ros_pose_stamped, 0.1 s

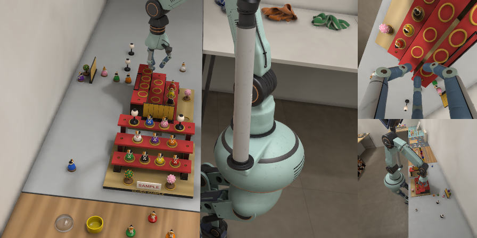R 392 -22 902, -4 -2 -100, 81 58 -4, 27, tips 0 -22 146, 19 11 146, -18 11 146. Base. Camera -382 1190 1808, 36 -69 -63, -83 -54 11
pose: {position: {x: 0.3920, y: -0.0224, z: 0.9023}, orientation: {x: -0.458, y: -0.889, z: 0.017, w: 0.011}}
gripper: {position: 0.0272}
thumb: {thumb_x: 0.0000, thumb_y: -0.0217, thumb_z: 0.1462}
index: {index_x: 0.0188, index_y: 0.0110, index_z: 0.1463}
middle: {middle_x: -0.0184, middle_y: 0.0107, middle_z: 0.1463}
base: {forward: 0.0000, left: 0.0000, turn_left: 0.000}

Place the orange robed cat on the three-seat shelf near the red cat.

pose: {position: {x: 0.4058, y: -0.0233, z: 0.9023}, orientation: {x: -0.599, y: -0.801, z: 0.015, w: 0.010}}
gripper: {position: 0.0278}
thumb: {thumb_x: 0.0000, thumb_y: -0.0223, thumb_z: 0.1463}
index: {index_x: 0.0189, index_y: 0.0111, index_z: 0.1462}
middle: {middle_x: -0.0190, middle_y: 0.0113, middle_z: 0.1464}
base: {forward: -0.0001, left: 0.0000, turn_left: 0.000}
